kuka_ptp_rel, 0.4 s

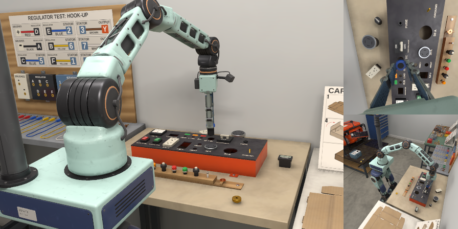R joints -9 57 -25 63 23 64 60, 668 -35 135, 0 0 -100, -97 -26 0, 32. Torso joints 417. Base. Camera -578 -494 560, 86 43 -28, 43 -90 -6

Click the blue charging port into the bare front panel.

PTP_REL {A1 0.03, A2 0.34, A3 0.11, A4 -0.02, A5 0.04, A6 -0.34, A7 0.02}
GRIP(20.9)
